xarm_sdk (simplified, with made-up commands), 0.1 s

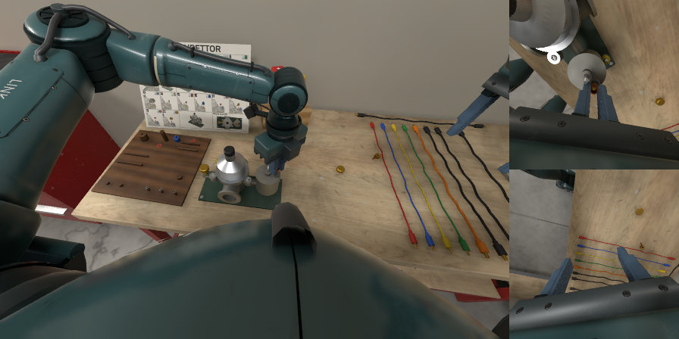R 367 -318 1103, -1 0 -100, 89 46 -1, 75. L 404 -2 936, 0 -1 -100, 70 -71 1, 13. Base. Head 8 53. Camera 103 11 1320, 60 9 -80, 15 -99 0
right.set_servo_cartesian([366.6, -317.8, 1102.6, -179.3, -0.1, 117.1])
right.set_gripper_position(580)
left.set_servo_cartesian([404.2, -2.4, 936.3, 179.4, 0.2, 44.4])
left.set_gripper_position(97)
base.move(0.0, 0.0, 0.0)
head.move(8.5, 52.9)

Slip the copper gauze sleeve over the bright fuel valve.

right.set_servo_cartesian([366.4, -317.8, 1101.8, -179.3, -0.1, 117.1])
left.set_servo_cartesian([404.2, -2.2, 929.7, 179.3, 0.2, 44.4])
left.set_gripper_position(76)
